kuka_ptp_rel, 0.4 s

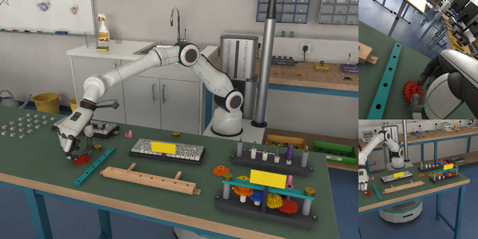R joints 44 38 69 16 47 -59, 676 -468 864, 4 -1 -100, 97 -24 4, 12, tips 24 42 155, 25 89 157, 9 62 105, -14 57 94, -30 55 84. Torso joints 361. Base. Camera 1560 249 1513, -86 -30 -41, -32 95 0

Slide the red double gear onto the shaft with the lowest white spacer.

PTP_REL {A1 -0.03, A2 -0.32, A3 -0.57, A4 -0.76, A5 0.90, A6 0.42}
GRIP(0.0)
SET_thumb({thumb_x 0.5, thumb_y 3.7, thumb_z -1.7})
SET_index({index_x 0.5, index_y -3.3, index_z -2.7})
SET_middle({middle_x 0.2, middle_y 0.4, middle_z -6.1})
SET_ring({ring_x 0.2, ring_y 0.0, ring_z -3.8})
SET_little({little_x 0.5, little_y 0.7, little_z -4.6})
